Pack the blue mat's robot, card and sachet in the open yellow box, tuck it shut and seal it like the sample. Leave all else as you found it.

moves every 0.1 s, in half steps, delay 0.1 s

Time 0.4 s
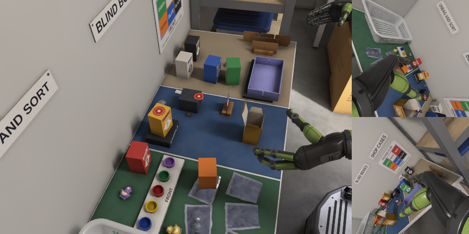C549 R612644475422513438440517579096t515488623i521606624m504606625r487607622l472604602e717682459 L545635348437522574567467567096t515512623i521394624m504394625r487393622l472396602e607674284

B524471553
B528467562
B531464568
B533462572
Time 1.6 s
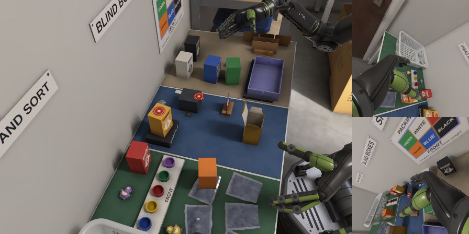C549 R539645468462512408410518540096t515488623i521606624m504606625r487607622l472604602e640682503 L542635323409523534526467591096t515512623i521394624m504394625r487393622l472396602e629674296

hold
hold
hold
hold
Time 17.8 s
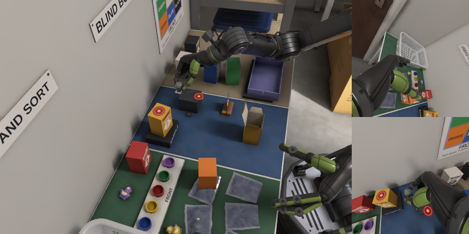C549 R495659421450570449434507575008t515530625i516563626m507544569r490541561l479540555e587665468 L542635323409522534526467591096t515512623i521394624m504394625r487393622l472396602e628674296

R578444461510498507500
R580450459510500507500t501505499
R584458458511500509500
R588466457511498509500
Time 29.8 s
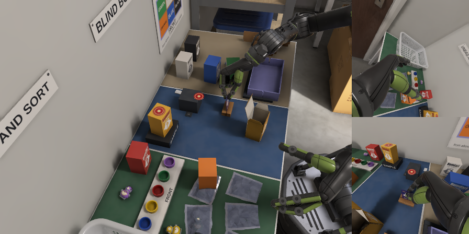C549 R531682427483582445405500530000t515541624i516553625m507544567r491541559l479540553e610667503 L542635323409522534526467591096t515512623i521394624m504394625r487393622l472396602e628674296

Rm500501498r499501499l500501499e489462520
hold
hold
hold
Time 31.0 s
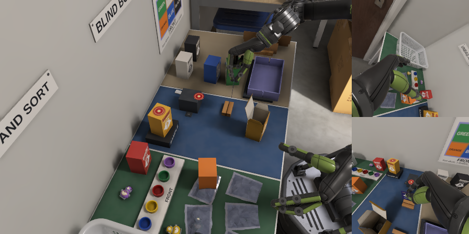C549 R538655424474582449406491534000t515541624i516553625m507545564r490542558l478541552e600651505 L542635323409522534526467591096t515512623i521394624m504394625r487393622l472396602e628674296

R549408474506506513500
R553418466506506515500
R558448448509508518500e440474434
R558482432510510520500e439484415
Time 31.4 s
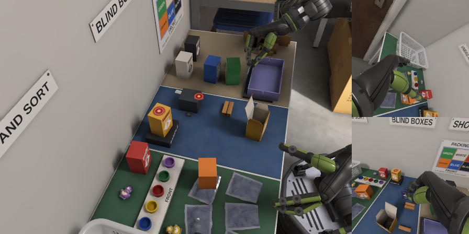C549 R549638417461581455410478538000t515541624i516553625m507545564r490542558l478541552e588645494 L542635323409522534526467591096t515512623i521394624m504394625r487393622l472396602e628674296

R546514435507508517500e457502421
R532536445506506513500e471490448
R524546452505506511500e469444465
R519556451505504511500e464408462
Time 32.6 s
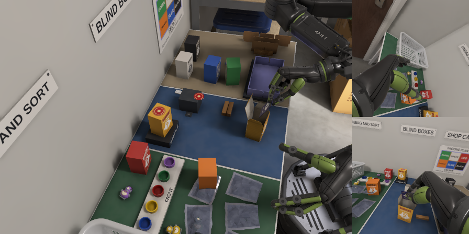C549 R558657396443575465420459543000t515541624i516553625m507545564r490542558l478541552e574621469 L542635323409522534526467591096t515512623i521394624m504394625r487393622l472396602e628674296

hold
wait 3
R496512507
R491526511
R485540515e504514515
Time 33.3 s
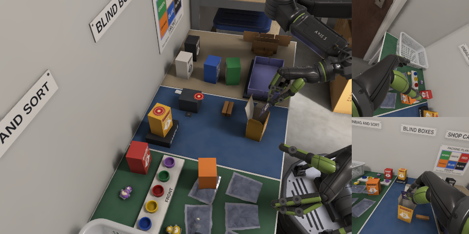C549 R558659396443575465420459543000t515541624i516553625m507545564r490542558l478541552e574623470 L543635323409522534526467591096t515512623i521394624m504394625r487393622l472396602e628674296

R485548515t502507498r500501499
R485546513
R486542510
R490530509
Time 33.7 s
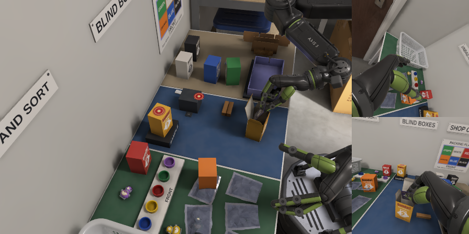C549 R554669399444575465419459543000t515542624i516553625m507545564r490542557l478541552e575627473 L542635323409522534526467591096t515512623i521394624m504394625r487393622l472396602e628674296

R496518507
R499506502
hold
R502498501
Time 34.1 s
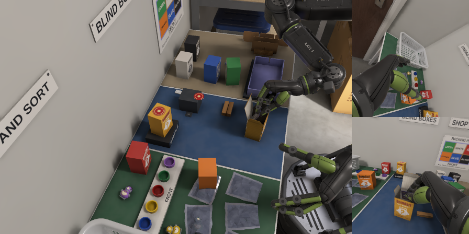C549 R552673399443575465419459543000t515542624i516553625m507545564r490542557l478541552e575629474 L542635323409522534526467591096t515512623i521394624m504394625r487393622l472396602e628674296

hold
Rt501505499i501496499
Rt500502500i500498500
Rt500499500i500501500
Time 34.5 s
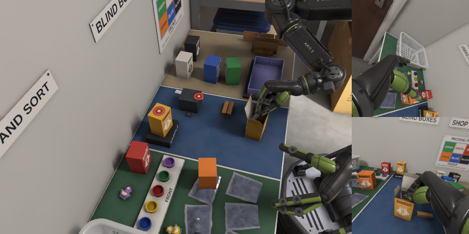C549 R553673399444575465419459543000t515541624i517554625m507545564r490542557l478541552e575629474 L542635323409522534526467591096t515512623i521394624m504394625r487393622l472396602e628674296

Rt500497499i499503499
Rt500495499i499505499
Rt500492500i499506500m500500502r500500503l500498502
Rt500494501i499504501m500497505r500500504l501498503
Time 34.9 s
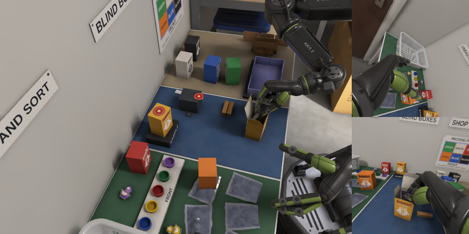C549 R553673400444575465419459543000t515538624i516557625m507545564r490542557l478541552e575629474 L542635323409522534526467591096t515512623i521394624m504394625r487393622l472396602e628674296

Rm500499504r500499503l501499506
Rr500497504
Rm500500502r500498504l500500503
Rt500501500m499500502l500500502
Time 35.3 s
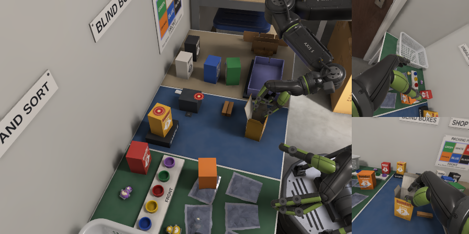C549 R553673400444575465419459543004t515533625i515561626m507544569r490540563l479539558e575629474 L542635323409522534526467591096t515512623i521394624m504394625r487393622l472396602e628674296

Rm499500502r500500502
Rm500500502r500500502
R502496501m500500502
R506484498m500500502e498488492
R510470497m500500502e497480490
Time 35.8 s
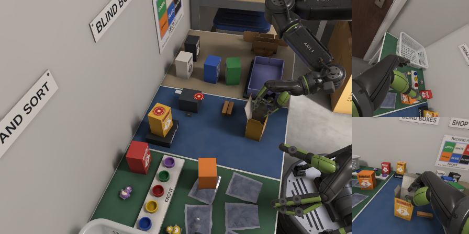C549 R553672400444575465419459543003t515533625i515560626m506543572r490540566l479539560e575628474 L542635323409522534526467591096t515512623i521394624m504394625r487393622l472396602e628674296

R513454496502498499500m500500502e497470497
R512444499506492498500
R502456508513484496500
R489476520517478495500
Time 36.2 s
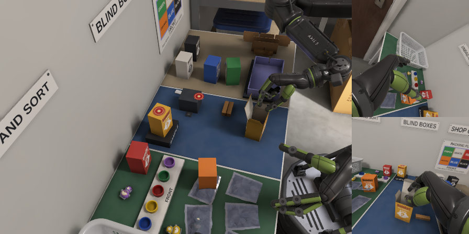C549 R555663399446577466417458538003t515533625i515560626m506543574r490540566l479539560e575620476 L542635323409522534526467591096t515512623i521394624m504394625r487393622l472396602e629674296

R484488523519476495500
R484492523519476495500
R484492523519476495500
R485492521518478497500e528468546
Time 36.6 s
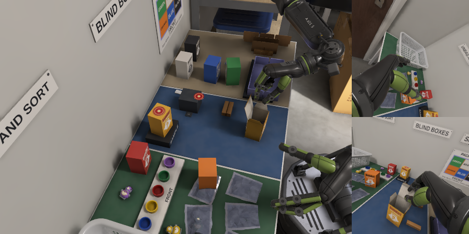C549 R551661404455584469411458516003t515534625i515560626m506543574r490540566l479539560e581613489 L542635323409522534526467591096t515512623i521394624m504394625r487393622l472396602e629674296

R490494515512484497500
R494496510508490498500
hold
hold
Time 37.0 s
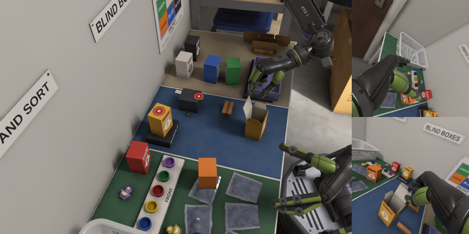C549 R549660407460587472409459503003t515534625i515560626m506543574r490540566l479539560e584609494 L542635323409522534526467591096t515512623i521394624m504394625r487393622l472396602e628674296

hold
Rt500498500i500502500
Rt500489502i499513502
Rt500473502i499529502
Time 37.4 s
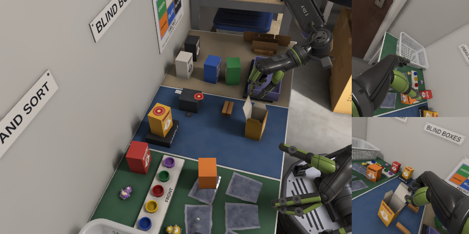C549 R549660407460587472409459503005t515532625i515562626m506543574r490540566l479539560e584610494 L542635323409522534526467591096t515512623i521394624m504394625r487393622l472396602e628674296

R501498502500498500500t500463499i499538498
Rt500466496i500531496
Ri501517496
hold
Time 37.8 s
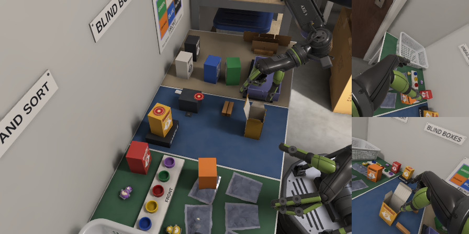C549 R549660407460587471409459502065t515493624i514602625m506543574r490540566l479539560e585610494 L542635323409522534526467591096t515512623i521394624m504394625r487393622l472396602e628674296

R502498499
hold
hold
hold
Re500474492
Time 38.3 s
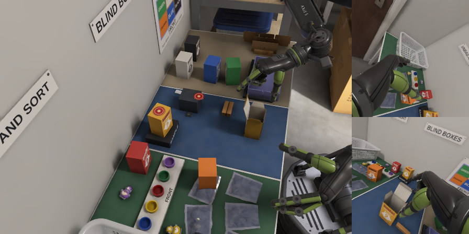C549 R549660406460587471409459502072t515488623i515606624m506543574r490540566l479539560e584610494 L542635323409522534526467591096t515512623i521394624m504394625r487393622l472396602e628674296

Re501450481
Re502446479
R504498499e502452479
Re501464483
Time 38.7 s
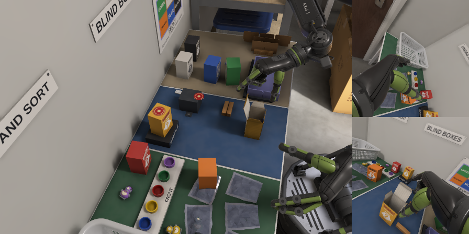C549 R549660407460587471409459502072t515488623i515606624m506543574r490540566l479539560e585599490 L542635323409522534526467591096t515512623i521394624m504394625r487393622l472396602e628674296

hold
R501498502
hold
hold
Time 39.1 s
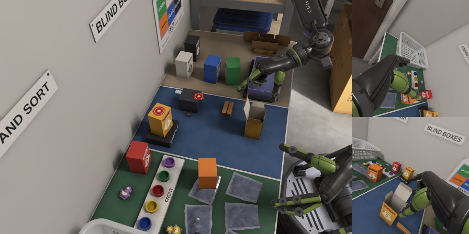C549 R549660406460587471409459502072t515488623i515606624m506543574r490540566l479539560e585597489 L542635323409522534526467591096t515512623i521394624m504394625r487393622l472396602e628674296

hold
R490500517504494499500t500514502i500485502
R473500537510488497500t500517500i500482498
R456500556515482496500t500514497i500485495e545512570
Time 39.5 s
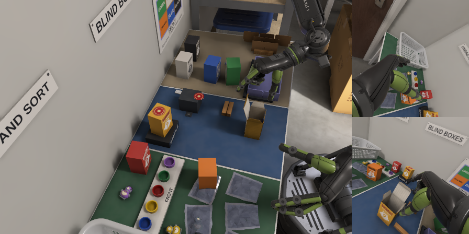C549 R546661410462589473408460497053t515499625i515592625m506543574r490540566l479539560e588597494 L542635323409522534526467591096t515512623i521394624m504394625r487393622l472396602e628674296

R443504570522476496500t500509492i500487483e552528581
R436506574522472496500t501511485i501489486e548532567
R435510570521472494500t501511486i501490490e538516545
R434514562523472493500t501512490i501491497e522508525
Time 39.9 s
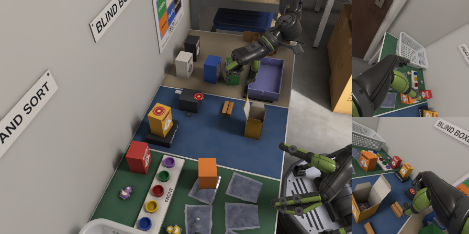C549 R532663426471594481410467473030t516514610i516576608m506543574r490540566l479539560e598602509 L542635323409522534526467591096t515512623i521394624m504394625r487393622l472396602e628674296

R433514556524472495500t500503497i500500499e507510510
R432518552522472496500t500505498i500497499m500500497r500501498l500500498e493508496
R430522547522472496500t500503499i500498500m500501500r500501500l500499500e481504483
R432524538522474496500m500500501r500500501e468500467
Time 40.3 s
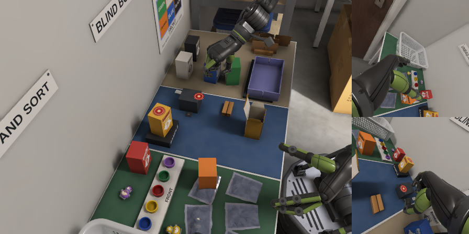C549 R516668438478597492417477449021t516521606i517571607m506544573r490541565l478539559e597603508 L542635323409522534526467591096t515512623i521394624m504394625r487393622l472396602e628674296

R433526534520476497500t501502500r500500501l500500501e462508463
R430530530520476497500t501500500i500499500e459542466
R424538532522476496500t500502500i500497499m500500498r500500498l501501499
R424546532522474496500t499500500i500499500m500500499r500499500l501500500
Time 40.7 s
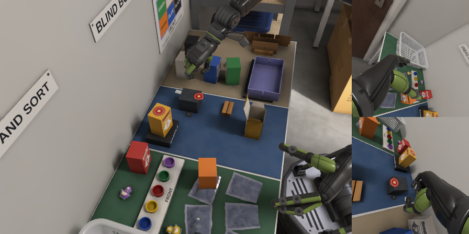C549 R500675445483598503427489433018t517523606i517569607m506543574r490540566l478539559e588611499 L542635323409522534526467591096t515512623i521394624m504394625r487393622l472396602e628674296

R429548528522474496500t500503499i500497499m500500498r500500499l501500499
R448546521518480497500t501500501i500501501m500500501r500500501l500500501
R473536514510488499500
R492520508t500499501
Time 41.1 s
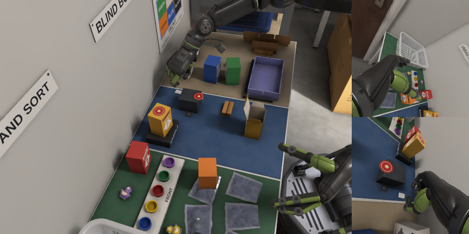C549 R488686449485598512438500422016t517524606i517569608m506543574r490540566l479539560e579623487 L542635323409522534526467591096t515512623i521394624m504394625r487393622l472396602e628674296

R499506504i500501500
hold
hold
hold
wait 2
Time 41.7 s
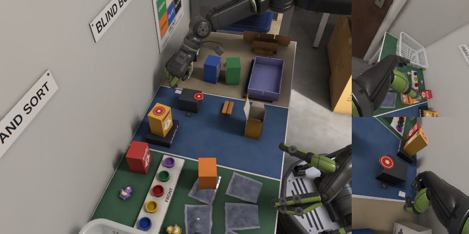C549 R488687450484598512438500421017t517524607i517570608m506543574r490540566l479539560e579624486 L542635323409522534526467591096t515512623i521394624m504394625r487393622l472396602e629674296

R502494499
hold
hold
hold
R500510500500498500500
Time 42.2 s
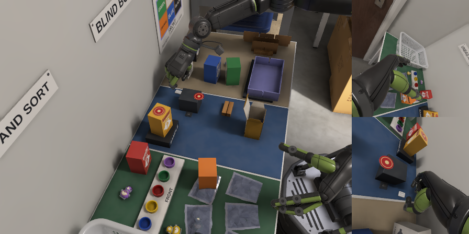C549 R488686450484598512438500421017t517524607i517570608m506543574r490540566l479539560e579624486 L542635323409522534526467591096t515512623i521394624m504394625r487393622l472396602e629674296

R498526501
R497538503
R493540504
R495538504
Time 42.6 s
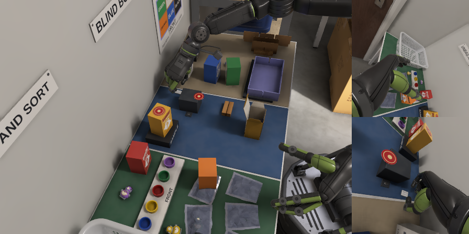C549 R486694450484598512439500421017t517524607i517570608m506543574r490540566l479539560e578629482 L542635323409522534526467591096t515512623i521394624m504394625r487393622l472396602e629674296

R497532503
R499520502
R501510502
hold
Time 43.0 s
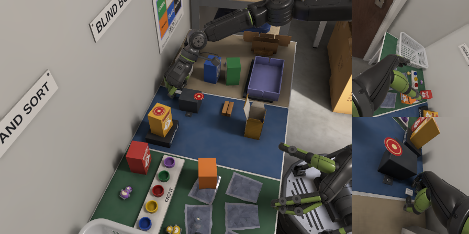C549 R485699451484598512439500421017t517524607i517569607m506543574r490540566l479539560e577633479 L542635323409522534526467591096t515512623i521394624m504394625r487393622l472396602e629674296

R502502501
hold
hold
Rt500505500i500496501
hold
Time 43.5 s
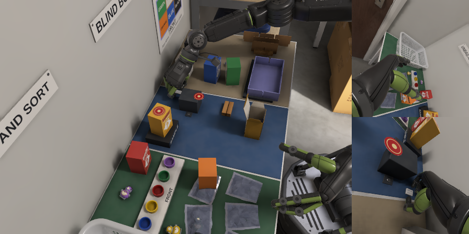C549 R485699451484598512439499421017t517524607i517569607m506543574r490540566l479539560e577633479 L543635323409522534526467591096t515512623i521394624m504394625r487393622l472396602e629674296

Ri500496501
R504502501502500499500t501502500i501496501
Ri500496501
Rt500497500i500496501
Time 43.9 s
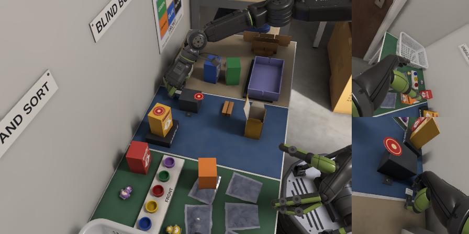C549 R485699450484598512439500421009t518529607i518564607m506543574r490540566l479539560e577633479 L542635323409522534526467591096t515512623i521394624m504394625r487393622l472396602e629674296

Ri500496501
Ri500495501
Ri501495501
Ri501495501
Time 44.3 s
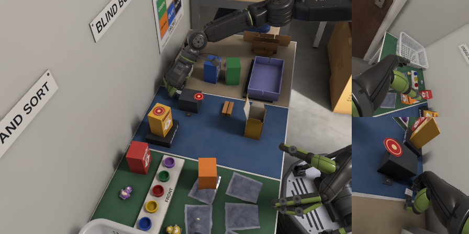C549 R485699450484598512439500421010t517526607i518559608m506543574r490540566l479539560e577633479 L542635323409522534526467591096t515512623i521394624m504394625r487393622l472396602e629674296

Ri501495500
Rt500503499i500499499l500500499
Rt500505498i500498498m500500497r500500497l500500497
Rl501500497
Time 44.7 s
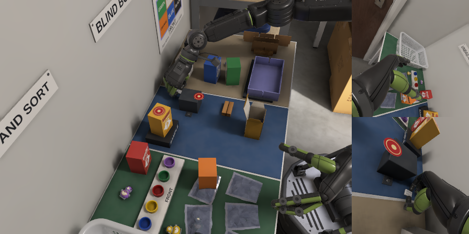C549 R485699450484598512439500421008t517527607i519556607m506543574r490540566l479539559e577633479 L542635323409522534526467591096t515512623i521394624m504394625r487393622l472396602e629674296

Rm500500497r500500497
Rt500502499m500500497r500500497l501501498
Rm500500497l500500498
Rm500500497r500500497l500500498
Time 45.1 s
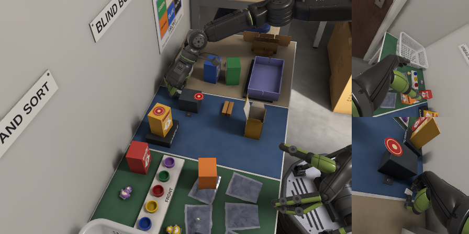C549 R485699451484598512439500421007t518529606i519557607m506544570r490540562l479540556e577633479 L543635323409522534526467591096t515512623i521394624m504394625r487393622l472396602e628674296

Rm500500497r500500497l500500498
R502500501 L502502506498504501500t500489501i500511501m500512500r500512500l500509504
R502496501m500501498r500501498l500501498 L501508512497510503500
R502482501 L500514521495520504500t500487501i500512500m500512500r500511500l500507503
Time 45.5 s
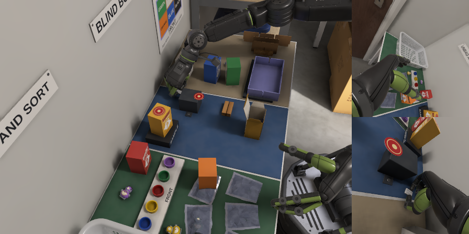C549 R485699451484598513439500421007t518529606i518557608m507544566r490540559l479540554e577633479 L542636324410522536528468590090t515506624i521402626m504401625r488400622l472401605e630675296

R502462501501498502500t499501499m500501499r500502499l500501499e499474511 L500520531491528507500t500494501i500502500m500501500r500505500l501504502
R508436498501494502500t499499500i501497499r499501500e501456518 L502524537490532507500t500480500i500509501m500505500r500504500l501503502
R512410492501490502500m500499501r499501501l500500501 L503526539490534507500t500495500i500504500m500502500
R526400482501486502500m500499502r500500502l501499502 L502526537491534507500t501486499i500509500m500506500
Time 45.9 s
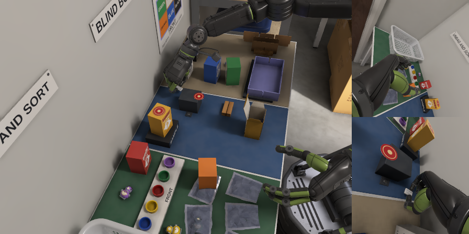C549 R486689450483598513441500419008t517528607i519557608m507545565r490542558l478541552e578624484 L542641332418522554548475584064t515489625i521411626m504408625r488408622l473406608e639677293

R543406469499480504500t500502499i500497499 L500526537491534507500t500509499i500497499m500501500
R555416460499478504500 L500526537490534507500
R562422454501476504500 L498526538490534507500i500495500e522482473
R565428451501476504500t500503499m500500501e520458528 L498526538490534507500m500499500
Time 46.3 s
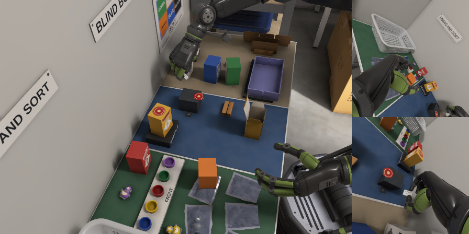C549 R494671445478597510452498412007t517528607i519557608m507544567r490542560l479540554e582616492 L542647340432522570567483572067t515493624i521411625m504411625r488409622l473407608e644676290

R566430448501476504500i501496498e521460523 L498526538490534507500
R570434447499474504500t500503498m500500499r500500499e521468521 L499526540491534507500
R572442444499474504500i501495497l500501499e517472516 L499524540491534507500
R577452441501474504500m500501498r499501498e513476511 L499524540490534507500
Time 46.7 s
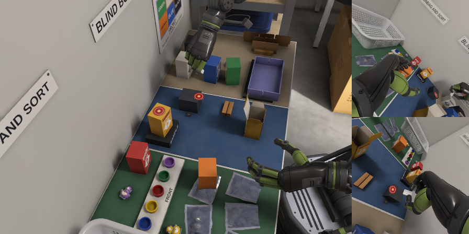C549 R510655432472596506472498404006t518529607i519557608m507544567r490541559l479540554e588606499 L542654350453525585586492550072t515496624i521410626m504410625r488409622l473407608e645669284

R581462440501474504500m500501498l500501499e513478509 L499524540490534507500
R582474437499472504500l500500499 L499526540490534507500
R584488437500472506500 L497524540490534507500
R584502437502474506500 L497524540490534507500
